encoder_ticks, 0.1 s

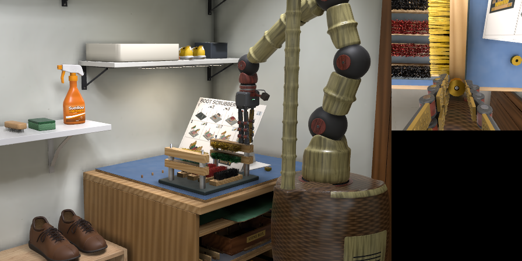R joints -23 -20 29 121 0 50 -4, 348 134 177, 0 0 -100, 45 -89 0, 27. Torso joints 198. Base. Camera -1406 1107 541, 91 -39 -17, -40 -92 1
1790,1822,2384,3424,2047,2612,2003,27,198,0,0,2048

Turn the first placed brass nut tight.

1789,1820,2383,3425,2043,2611,2348,19,198,0,0,2048
